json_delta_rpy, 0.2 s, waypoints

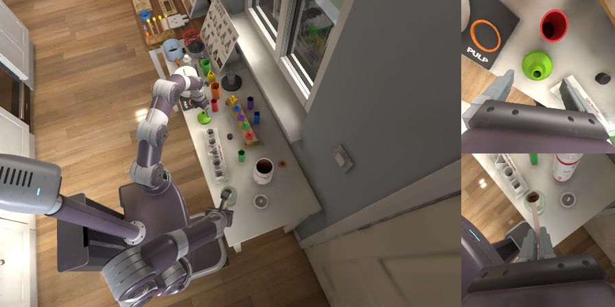R 298 -30 255, 20 37 -91, 89 -45 1, 11. L 348 583 90, 0 0 -100, 54 -84 0, 94. Base. Camera 307 -255 1228, 9 42 -90, 95 -30 -5

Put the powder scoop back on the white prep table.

{"right": {"position": {"x": 0.4, "y": -0.9, "z": -0.2}, "rotation": {"roll": 0.1, "pitch": 0.0, "yaw": -0.1}, "grip": 0.00}, "left": {"position": {"x": 1.3, "y": -1.2, "z": -0.1}}, "base": {"forward": 0.1, "left": 0.1, "turn_left": 0.0}}
